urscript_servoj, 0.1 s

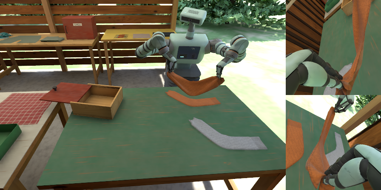R joints 88 59 -32 79 126 -107 17, 615 -204 252, 0 0 -100, 57 82 0, 0, tips 12 31 105, 16 41 105, 4 41 105. L joints 99 33 -31 58 106 -105 17, 675 73 252, 3 2 -100, -58 81 0, 0, tips 10 -33 106, 17 -42 105, 4 -42 107. Torso joints 150. Base. Camera 1544 -335 670, -84 -4 -55, -5 100 0
servoj([1.5331, 1.0244, -0.5583, 1.3704, 2.2063, -1.8594, 0.3054]) # right
rq_move(255) # right
set_thumb([0.012, 0.031, 0.105]) # right
set_index([0.016, 0.041, 0.105]) # right
set_middle([0.004, 0.041, 0.105]) # right
servoj([1.7230, 0.5807, -0.5343, 1.0111, 1.8444, -1.8395, 0.3004]) # left
rq_move(255) # left
set_thumb([0.010, -0.033, 0.106]) # left
set_index([0.017, -0.042, 0.105]) # left
set_middle([0.004, -0.042, 0.107]) # left
set_torso([0.150])
set_base([0.000, 0.000, 0.0000])

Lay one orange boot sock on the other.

servoj([1.5307, 1.0248, -0.5563, 1.3658, 2.2073, -1.8592, 0.2998]) # right
set_thumb([0.015, 0.050, 0.099]) # right
set_index([0.016, 0.031, 0.101]) # right
set_middle([0.004, 0.036, 0.103]) # right
servoj([1.7269, 0.5756, -0.5362, 1.0027, 1.8413, -1.8383, 0.2975]) # left
set_thumb([0.015, -0.054, 0.098]) # left
set_index([0.017, -0.031, 0.101]) # left
set_middle([0.004, -0.034, 0.103]) # left
set_base([-0.007, 0.017, -0.0019])
